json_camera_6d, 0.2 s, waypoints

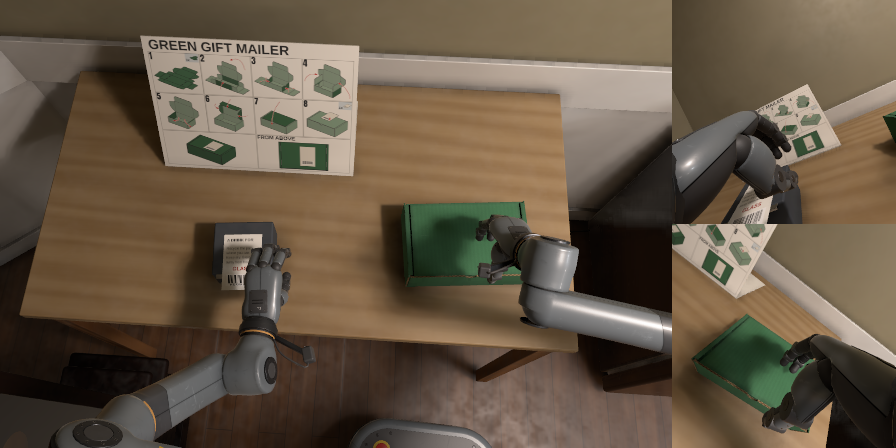R 285 59 1116, -8 48 87, -3 -87 48, 69, tips 17 4 124, 27 90 124, 6 90 124, -16 90 121. L -98 80 1126, 19 -32 93, 14 94 30, 28, tips 17 -25 123, 26 -69 125, 6 -69 124, -15 -70 121. Base. Camera 1213, -2 -35 -94
{"right": {"position": [0.285, 0.059, 1.116], "rotation": [-0.997, -0.015, -0.080, -0.026, -0.875, 0.484], "gripper": 0.069, "thumb": [0.017, 0.004, 0.124], "index": [0.027, 0.090, 0.124], "middle": [0.006, 0.090, 0.124], "ring": [-0.016, 0.090, 0.121]}, "left": {"position": [-0.098, 0.080, 1.126], "rotation": [0.972, -0.068, -0.227, 0.136, 0.945, 0.298], "gripper": 0.028, "thumb": [0.017, -0.025, 0.123], "index": [0.026, -0.069, 0.125], "middle": [0.006, -0.069, 0.124], "ring": [-0.015, -0.070, 0.121]}, "base": [0.000, 0.000, 0.000]}

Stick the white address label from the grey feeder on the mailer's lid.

{"right": {"position": [0.285, 0.059, 1.116], "rotation": [-0.997, -0.015, -0.080, -0.026, -0.875, 0.484], "gripper": 0.070, "thumb": [0.017, 0.004, 0.124], "index": [0.028, 0.089, 0.125], "middle": [0.006, 0.090, 0.124], "ring": [-0.017, 0.089, 0.121]}, "left": {"position": [-0.113, 0.093, 1.122], "rotation": [0.981, -0.056, -0.185, 0.116, 0.937, 0.328], "gripper": 0.030, "thumb": [0.017, -0.023, 0.123], "index": [0.026, -0.070, 0.124], "middle": [0.006, -0.070, 0.125], "ring": [-0.015, -0.070, 0.121]}, "base": [0.000, 0.000, 0.001]}
